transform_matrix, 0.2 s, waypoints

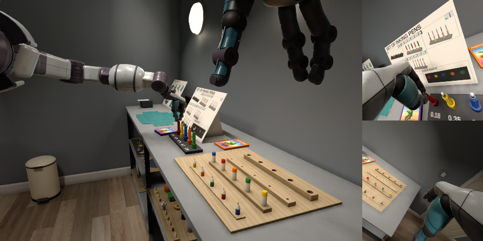R 546 -408 406, 0 0 -100, 100 0 0, 119, tips 21 -14 152, 30 130 154, 6 130 155. L 788 563 118, 3 6 -100, -89 -44 -5, 0, tips 21 -44 153, 25 -70 155, 9 -55 79. Base. Camera 323 -657 415, 36 90 -23, 93 -37 -2
right matrix: 0.002 1.000 0.001 0.546 1.000 -0.002 0.000 -0.408 0.000 0.001 -1.000 0.406; gripper: 0.119; thumb: 0.021 -0.014 0.152; index: 0.030 0.130 0.154; middle: 0.006 0.130 0.155
left matrix: 0.445 -0.895 0.031 0.788 -0.895 -0.443 0.055 0.563 -0.036 -0.052 -0.998 0.118; gripper: 0.000; thumb: 0.021 -0.044 0.153; index: 0.025 -0.070 0.155; middle: 0.009 -0.055 0.079
base: 0.000 0.000 0.000

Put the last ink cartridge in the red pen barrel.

right matrix: 0.001 1.000 0.001 0.546 1.000 -0.001 0.000 -0.408 0.000 0.001 -1.000 0.406
left matrix: 0.445 -0.895 0.031 0.788 -0.895 -0.443 0.055 0.563 -0.036 -0.053 -0.998 0.118; gripper: 0.009; thumb: 0.021 -0.035 0.153; index: 0.023 -0.080 0.155; middle: 0.009 -0.053 0.083
